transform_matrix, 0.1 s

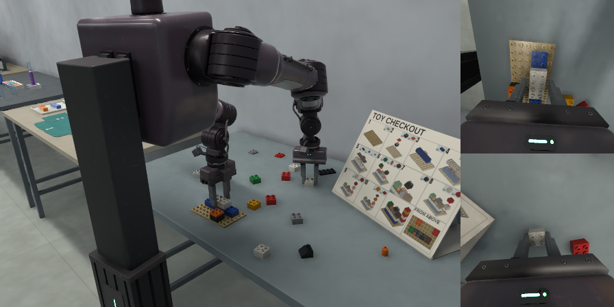R 585 -117 19, -1 0 -100, -36 93 0, 30. L 274 29 45, 0 0 -100, 99 -13 0, 44. Base. Camera -574 -754 658, 70 61 -37, 63 -77 -7
right matrix: -0.932 -0.361 -0.005 0.585 -0.361 0.932 -0.001 -0.117 0.005 0.001 -1.000 0.019; gripper: 0.030
left matrix: 0.126 0.992 0.000 0.274 0.992 -0.126 0.002 0.029 0.002 -0.001 -1.000 0.045; gripper: 0.044
base: 0.000 0.000 0.000

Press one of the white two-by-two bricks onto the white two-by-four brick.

right matrix: -0.932 -0.362 -0.006 0.585 -0.362 0.932 -0.001 -0.118 0.005 0.001 -1.000 0.033; gripper: 0.000
left matrix: 0.126 0.992 0.000 0.275 0.992 -0.126 0.002 0.029 0.002 0.000 -1.000 0.060
